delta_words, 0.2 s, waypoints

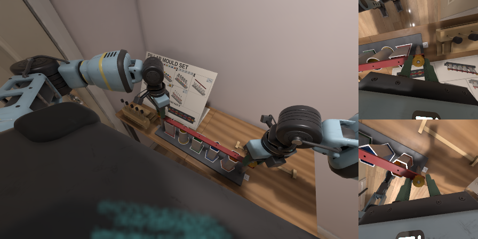R 254 421 154, 0 100 0, 100 0 9, 38. L -86 420 380, 0 100 0, -54 0 84, 28. Base. Head 28 51. Camera 552, 0 77 63, 100 0 0

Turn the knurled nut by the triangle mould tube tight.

R right 0 ccw 26 L left 2 tipnear 1 cw 27 close 12 E499500
